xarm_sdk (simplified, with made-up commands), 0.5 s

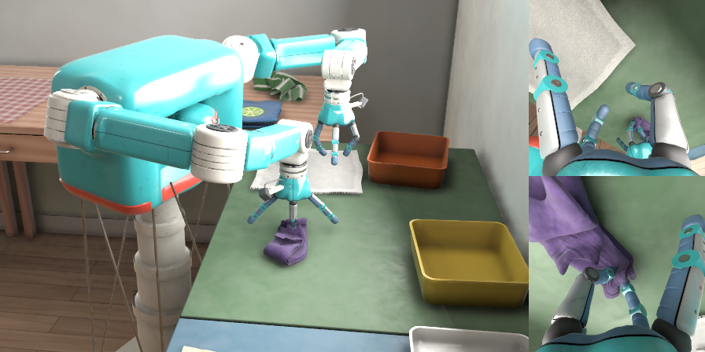R 348 59 814, 0 1 -100, -53 85 1, 3, tips 0 -8 123, 94 0 110, 0 9 124, -95 0 110. L 346 261 922, 1 -1 -100, 90 44 1, 38, tips 0 26 123, 94 0 110, 0 -26 123, -96 0 108. Base. Camera 1021 -1099 1545, -49 76 -42, 84 54 0
right.set_servo_cartesian([348.0, 58.7, 814.5, 179.7, 0.4, -148.2])
right.set_gripper_position(19)
right.move_thumb(0.0, -7.5, 122.6)
right.move_index(94.1, 0.0, 110.2)
right.move_middle(0.0, 8.7, 124.1)
right.move_ring(-95.1, 0.0, 109.5)
left.set_servo_cartesian([345.6, 260.8, 922.5, 179.6, 0.6, 116.3])
left.set_gripper_position(255)
left.move_thumb(0.0, 25.5, 122.8)
left.move_index(94.4, 0.0, 110.2)
left.move_middle(0.0, -25.7, 123.4)
left.move_ring(-96.1, 0.0, 108.2)
base.move(0.0, 0.0, 0.0)

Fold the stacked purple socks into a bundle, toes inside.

right.set_servo_cartesian([348.8, 56.4, 818.7, 178.6, 0.2, -148.2])
right.set_gripper_position(2)
right.move_thumb(0.0, 21.5, 97.9)
right.move_index(84.1, 0.0, 117.4)
right.move_middle(0.0, -33.1, 80.2)
right.move_ring(-84.5, 0.0, 117.2)
left.set_servo_cartesian([345.9, 260.9, 922.5, 179.6, 0.6, 116.2])
left.move_thumb(0.0, 26.1, 122.8)
left.move_index(96.2, 0.0, 108.6)
left.move_middle(0.0, -26.1, 122.9)
left.move_ring(-95.4, 0.0, 108.7)
